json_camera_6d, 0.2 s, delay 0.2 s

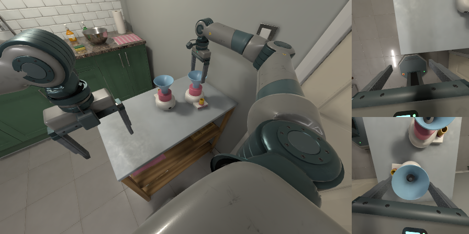R 139 -265 792, 0 66 75, -38 -70 61, 121. L -211 77 392, 0 66 75, 79 -47 41, 128. Base. Camera 617, 0 -65 -76
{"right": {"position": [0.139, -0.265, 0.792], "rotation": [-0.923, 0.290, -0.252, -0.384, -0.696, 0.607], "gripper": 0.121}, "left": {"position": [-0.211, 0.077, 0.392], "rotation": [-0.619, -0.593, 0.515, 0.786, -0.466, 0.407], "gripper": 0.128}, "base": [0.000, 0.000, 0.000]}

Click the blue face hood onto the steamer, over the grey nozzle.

{"right": {"position": [0.139, -0.267, 0.790], "rotation": [-0.924, 0.292, -0.247, -0.382, -0.697, 0.606], "gripper": 0.128}, "left": {"position": [-0.212, 0.078, 0.391], "rotation": [-0.619, -0.593, 0.515, 0.786, -0.466, 0.407], "gripper": 0.128}, "base": [0.000, 0.000, 0.000]}
